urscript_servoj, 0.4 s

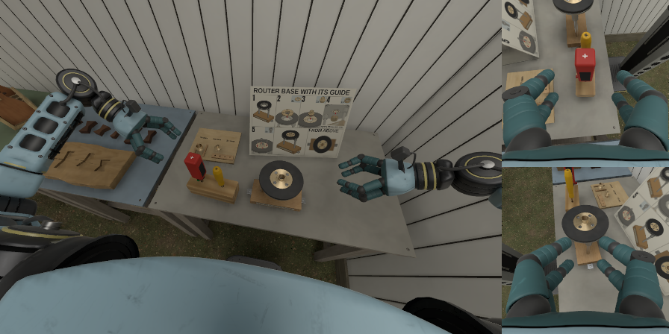R joints 26 95 -42 125 -39 46 -168, 382 -199 257, 15 81 -57, 98 -18 0, 35, tips 18 -26 130, 19 26 131, -19 25 131, -19 -25 131. L joints 10 67 2 98 -66 99 -168, 401 323 262, -7 -70 -71, -100 10 0, 81, tips 18 49 131, 19 -49 131, -19 -48 131, -19 48 131. Torso joints 815. Base. Head 10 57. Camera 121 13 652, 53 9 -84, 17 -98 0
servoj([0.4464, 1.6636, -0.7273, 2.1775, -0.6735, 0.8021, -2.9344]) # right
rq_move(175) # right
set_thumb([0.018, -0.026, 0.130]) # right
set_index([0.019, 0.026, 0.131]) # right
set_middle([-0.019, 0.025, 0.131]) # right
set_ring([-0.019, -0.025, 0.131]) # right
servoj([0.1681, 1.1611, 0.0368, 1.7184, -1.1573, 1.7320, -2.9397]) # left
rq_move(70) # left
set_thumb([0.018, 0.049, 0.131]) # left
set_index([0.019, -0.049, 0.131]) # left
set_middle([-0.019, -0.048, 0.131]) # left
set_ring([-0.019, 0.048, 0.131]) # left
set_torso([0.815])
set_base([0.000, 0.000, 0.0000])
set_head([0.1759, 0.9963])

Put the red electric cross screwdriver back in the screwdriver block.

servoj([0.4473, 1.6656, -0.7277, 2.1756, -0.6698, 0.8052, -2.9375]) # right
rq_move(176) # right
set_thumb([0.018, -0.025, 0.130]) # right
set_index([0.019, 0.025, 0.131]) # right
servoj([0.1978, 1.1734, 0.0366, 1.7033, -1.1386, 1.7587, -2.9315]) # left
rq_move(68) # left
set_middle([-0.019, -0.049, 0.131]) # left
set_ring([-0.019, 0.049, 0.131]) # left
set_head([0.1739, 0.9954])
